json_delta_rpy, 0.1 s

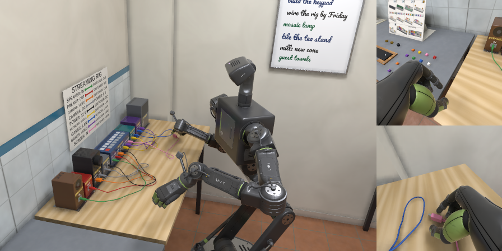R 171 -634 855, 34 -61 -71, -87 -49 0, 15, tips 15 26 124, 15 68 125, 6 43 74, -10 40 66, -22 39 59. L 473 216 981, 16 -46 -87, -95 -31 -1, 10, tips 15 -29 124, 15 -65 126, 6 -43 74, -10 -40 66, -21 -39 59. Base. Camera 723 1289 1826, -29 -86 -42, -95 30 4

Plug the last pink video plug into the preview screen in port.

{"right": {"position": {"x": -2.4, "y": -3.3, "z": -7.0}, "rotation": {"roll": -0.4, "pitch": -0.3, "yaw": -0.6}, "grip": 0.03, "thumb": {"thumb_x": 0.0, "thumb_y": -7.7, "thumb_z": 2.0}, "index": {"index_x": -1.0, "index_y": 7.3, "index_z": 3.0}, "middle": {"middle_x": 0.0, "middle_y": 1.0, "middle_z": 2.0}, "ring": {"ring_x": 0.0, "ring_y": 0.0, "ring_z": 2.0}, "little": {"little_x": 1.0, "little_y": 0.0, "little_z": 1.0}}, "left": {"grip": 0.10}}
